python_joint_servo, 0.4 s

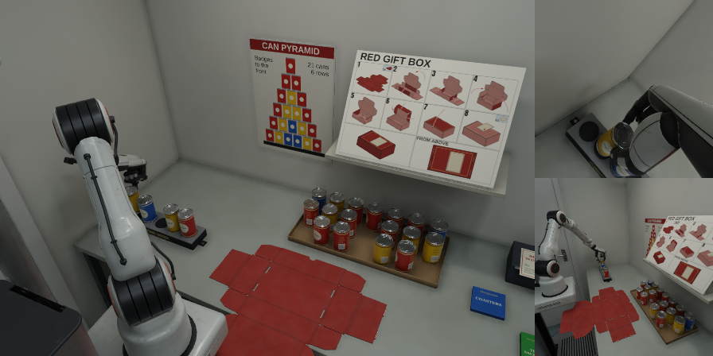R joints -53 27 103 -60 35 72, 510 478 137, 0 0 -100, 98 21 0, 28, tips 20 34 176, 21 101 177, 9 64 89, -14 61 80, -31 59 72. Torso joints 525. Base. Camera -332 -517 1011, 72 38 -58, 42 -90 -6
arm.servo_j([-0.922, 0.472, 1.794, -1.045, 0.615, 1.255])
arm.gripper.move(0.028)
arm.move_thumb(0.020, 0.034, 0.176)
arm.move_index(0.021, 0.101, 0.177)
arm.move_middle(0.009, 0.064, 0.089)
arm.move_ring(-0.014, 0.061, 0.080)
arm.move_little(-0.031, 0.059, 0.072)
torso.move(0.525)
base.move(0.000, 0.000, 0.000)

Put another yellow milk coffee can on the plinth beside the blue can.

arm.servo_j([-0.918, 0.490, 1.812, -1.086, 0.586, 1.315])
arm.gripper.move(0.013)
arm.move_thumb(0.023, 0.064, 0.168)
arm.move_index(0.026, 0.071, 0.169)
arm.move_middle(0.009, 0.064, 0.090)
arm.move_ring(-0.014, 0.061, 0.079)
arm.move_little(-0.030, 0.059, 0.073)
